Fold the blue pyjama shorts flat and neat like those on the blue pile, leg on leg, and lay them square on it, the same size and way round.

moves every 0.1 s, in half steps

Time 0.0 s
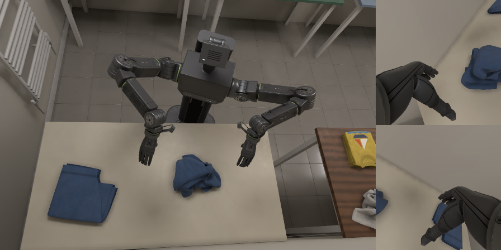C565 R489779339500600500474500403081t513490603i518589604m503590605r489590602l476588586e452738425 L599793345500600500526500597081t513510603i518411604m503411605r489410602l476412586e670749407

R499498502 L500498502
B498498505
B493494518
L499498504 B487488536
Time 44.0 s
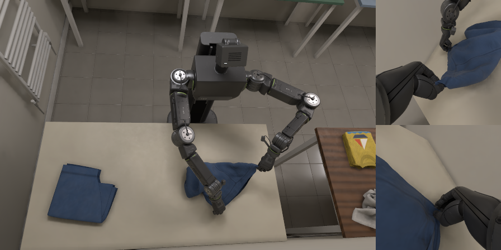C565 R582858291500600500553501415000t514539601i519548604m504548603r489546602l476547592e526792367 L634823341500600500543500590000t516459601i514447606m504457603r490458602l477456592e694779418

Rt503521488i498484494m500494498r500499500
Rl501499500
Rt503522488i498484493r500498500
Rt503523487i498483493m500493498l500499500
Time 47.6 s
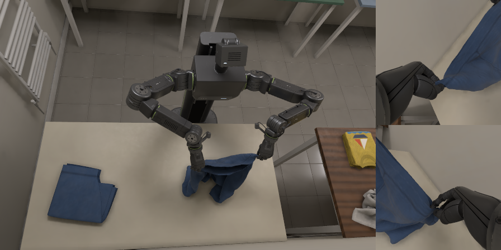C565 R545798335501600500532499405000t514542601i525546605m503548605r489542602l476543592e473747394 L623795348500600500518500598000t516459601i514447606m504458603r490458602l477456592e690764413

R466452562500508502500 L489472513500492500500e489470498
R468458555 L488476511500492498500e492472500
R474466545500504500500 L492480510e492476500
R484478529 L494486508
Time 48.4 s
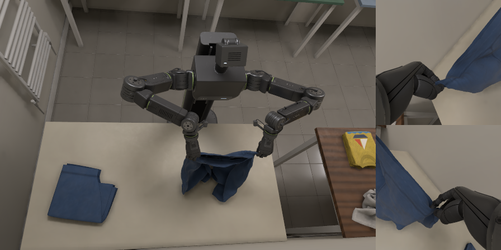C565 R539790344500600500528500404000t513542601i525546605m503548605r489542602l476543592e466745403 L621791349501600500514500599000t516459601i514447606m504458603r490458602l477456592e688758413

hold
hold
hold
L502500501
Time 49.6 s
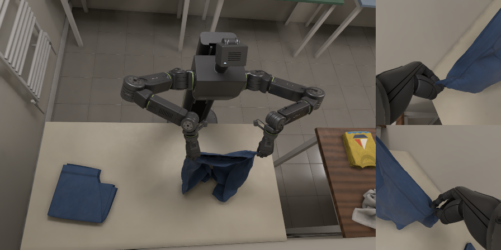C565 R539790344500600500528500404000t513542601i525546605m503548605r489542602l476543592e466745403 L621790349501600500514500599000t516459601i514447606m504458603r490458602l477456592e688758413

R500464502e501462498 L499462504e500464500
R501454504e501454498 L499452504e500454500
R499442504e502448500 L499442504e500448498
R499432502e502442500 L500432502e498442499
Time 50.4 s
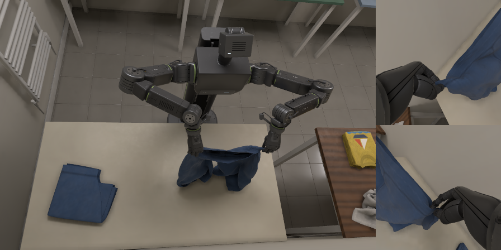C565 R539771344500600500528500404000t513542601i525546605m503548605r489542602l476543592e466729403 L621772349501600500514500599000t516459601i514447606m504458603r490458602l477456592e688742413

R500440502e501442498 L500440502e500442500
R499444502e501444498 L499444504e500444500
R499444504e501444498 L499444504e500444500
R499442504e501444498 L499442504e500444500
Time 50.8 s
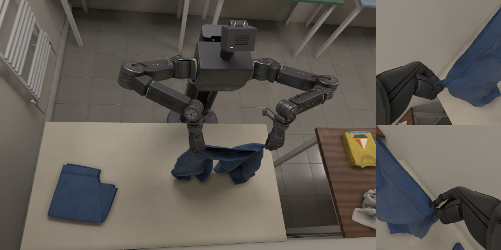C565 R539762344500600500528500404000t513542601i525546605m503548605r489542602l476543592e466719403 L621762350501600500514500599000t516459601i514447606m504458603r490458602l477456592e688732413

R499442502e501444498 L500442502e500444498
R499442502e501444498 L500442502e500444498
R499442502e501442498 L500442502e500444498
R500442502e501442498 L499440502e500442498
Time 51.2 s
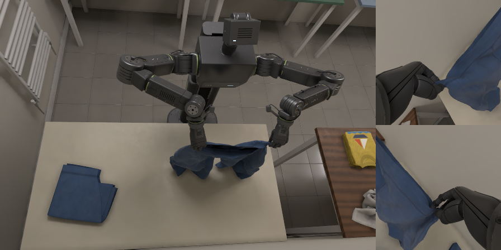C565 R539752344500600500528500404000t513542601i525546605m503548605r489542602l476543592e466710403 L621753349501600500514500599000t516459601i514447606m504458603r490458602l477456592e688723413

R500440502e501442498 L499440502e500442500
R501442504e501444498 L499442504e500444500
R499442504e501444498 L501444504e500446500
R499442504e501444498 L501442504e500444500
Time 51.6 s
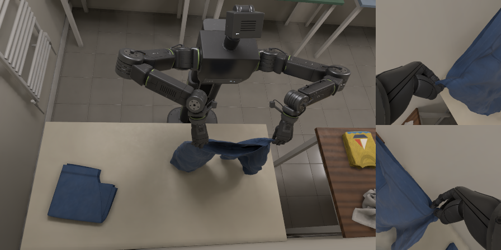C565 R539743344500600500528500404000t513542601i525546605m503548605r489542602l476543592e466700403 L621744350501600500514500599000t516459601i514447606m504458603r490458602l477456592e688713413

R499442502e501442498 L500442502e500444498
R499442502e501442498 L500440502e500442498
R499440502e501442498 L499440502e500442498
R500440502e501442498 L499440502e500442498
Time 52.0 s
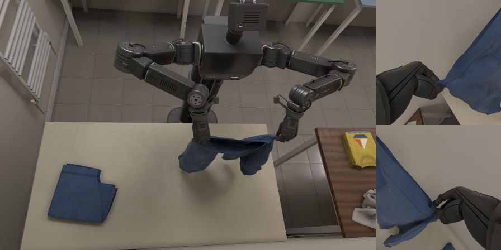C565 R539734344500600500528500404000t513542601i525546605m503548605r489542602l476543592e466691403 L621734349501600500514500599000t516459601i514447606m504458603r490458602l477456592e688704413

R501444504e501444498 L499444502e500444500
R501452504e501446498 L501452504e500448500
R499464504e501456498 L501464504e502458500
R499476502e501470498 L501476504e502474500
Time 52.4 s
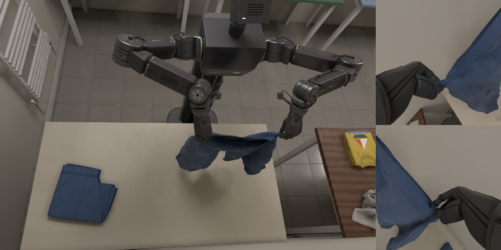C565 R539727344500600500528500404000t513542601i525546605m503548605r489542602l476543592e466682403 L621727350501600500514500599000t516459601i514447606m504458603r490458602l477456592e688695413

Re501486498
hold
hold
hold
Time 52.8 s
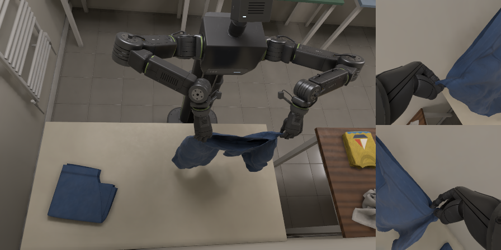C565 R539726344500600500528500404000t513542601i525546605m503548605r489542602l476543592e466680403 L621726349501600500514500599000t516459601i514447606m504458603r490458602l477456592e688694413

hold
hold
hold
hold
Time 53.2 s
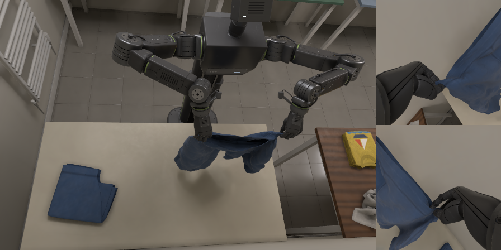C565 R539726344500600500528500404000t513542601i525546605m503548605r489542602l476543592e466680403 L621726350501600500514500599000t516459601i514447606m504458603r490458602l477456592e688694413

hold
hold
hold
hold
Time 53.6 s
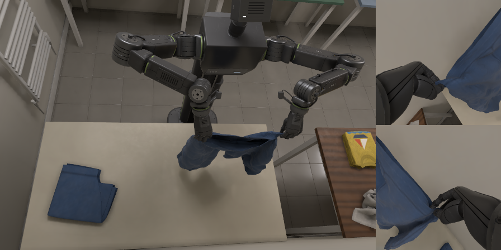C565 R539726344500600500528500404000t513542601i525546605m503548605r489542602l476543592e466680403 L621726349501600500514500599000t516459601i514447606m504458603r490458602l477456592e688694413

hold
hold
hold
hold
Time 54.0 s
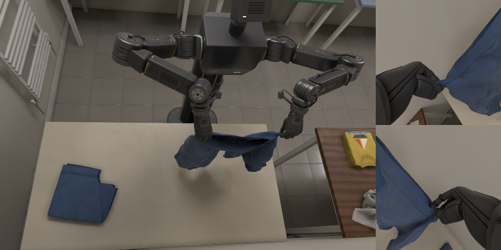C565 R539726344500600500528500404000t513542601i525546605m503548605r489542602l476543592e466680403 L621726350501600500514500599000t516459601i514447606m504458603r490458602l477456592e688694413

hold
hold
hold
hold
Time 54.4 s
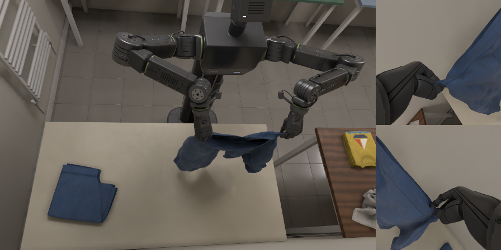C565 R539726344500600500528500404000t513542601i525546605m503548605r489542602l476543592e466680403 L621726349501600500514500599000t516459601i514447606m504458603r490458602l477456592e688694413

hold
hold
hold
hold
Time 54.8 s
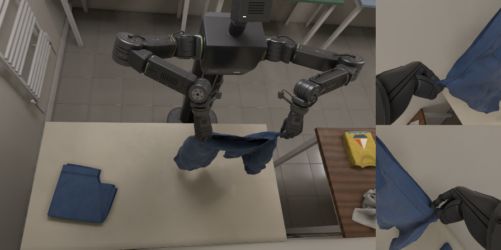C565 R539726344500600500528500404000t513542601i525546605m503548605r489542602l476543592e466680403 L621726349501600500514500599000t516459601i514447606m504458603r490458602l477456592e688693413

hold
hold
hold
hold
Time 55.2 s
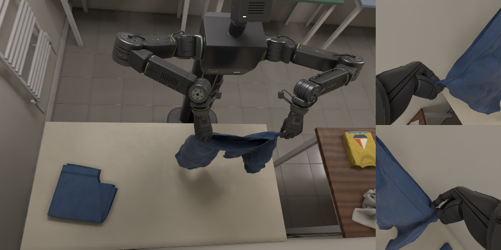C565 R539726344500600500528500404000t513542601i525546605m503548605r489542602l476543592e466680403 L621726349501600500514500599000t516459601i514447606m504458603r490458602l477456592e688693413

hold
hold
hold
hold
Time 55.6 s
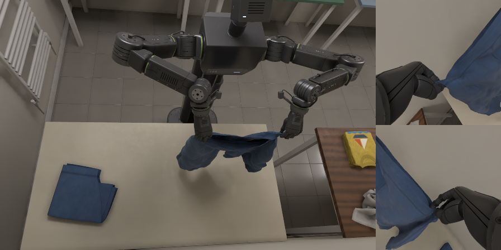C565 R539726344500600500528500404000t513542601i525546605m503548605r489542602l476543592e466680403 L621726349501600500514500599000t516459601i514447606m504458603r490458602l477456592e688693413

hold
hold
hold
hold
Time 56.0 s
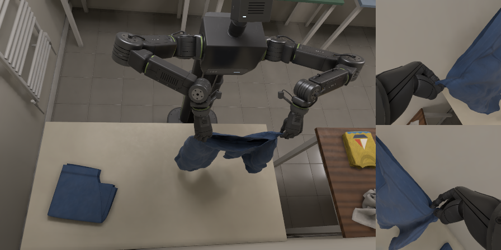C565 R539726344500600500528500404000t513542601i525546605m503548605r489542602l476543592e466680403 L621726349501600500514500599000t516459601i514447606m504458603r490458602l477456592e688693413

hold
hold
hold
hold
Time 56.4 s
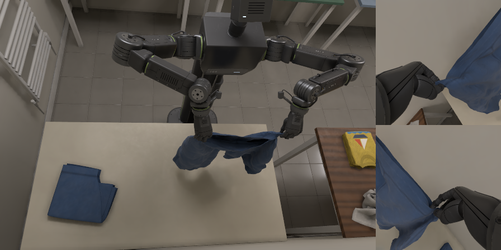C565 R539726344500600500528500404000t513542601i525546605m503548605r489542602l476543592e466680403 L621726349501600500514500599000t516459601i514447606m504458603r490458602l477456592e688693413

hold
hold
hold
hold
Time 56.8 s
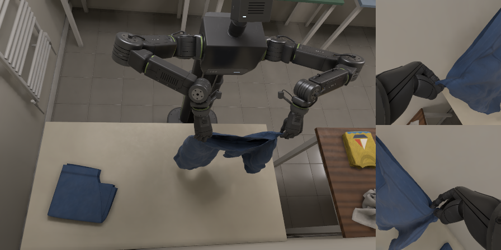C565 R539726344500600500528500404000t513542601i525546605m503548605r489542602l476543592e466680403 L621726349501600500514500599000t516459601i514447606m504458603r490458602l477456592e688693413

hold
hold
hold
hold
